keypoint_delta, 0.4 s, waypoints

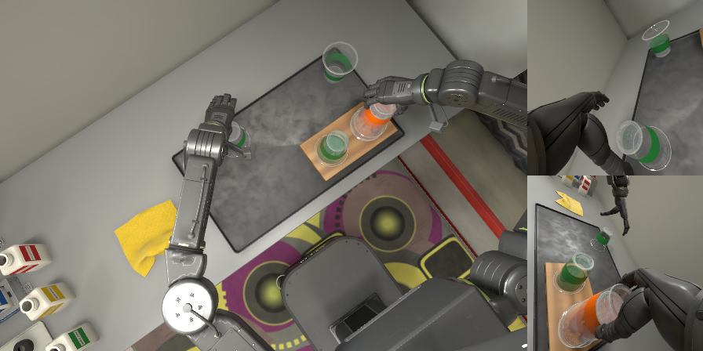R 262 848 299, 0 100 0, -96 0 28, 58, tips 13 2 104, 18 72 105, 3 74 105, -11 69 102, -23 69 92. L -105 881 264, 0 100 0, -12 0 -99, 81, tips 12 28 92, 17 -106 93, 3 -107 94, -10 -107 91, -25 -102 74. Base. Camera 1025, -2 99 16, 100 2 0

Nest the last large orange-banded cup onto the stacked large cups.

R500526499486500504514500496t500505500i500498500m500499500r500499500l500500500 L500500500t500500500m500500500r500500501l500500499 B500500500
